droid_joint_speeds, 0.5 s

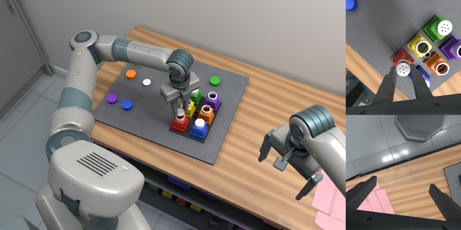R joints 112 32 -90 112 -68 94 -99, 509 -115 1098, 0 0 -100, 0 100 0, 128. L joints 78 61 -73 124 88 -98 -33, 490 317 926, 0 0 -100, 99 -11 0, 33. Torso joints 664. Base. Camera 68 -253 1958, 31 46 -83, 81 -59 -2

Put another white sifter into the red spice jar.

[0.00, 0.00, 0.00, 0.00, 0.00, 0.00, 0.00, 0.00, -0.07, 0.00, -0.03, 0.00, -0.07, 0.05, -0.01, 0.77, 0.000, 0.000, 0.000, 0.000]
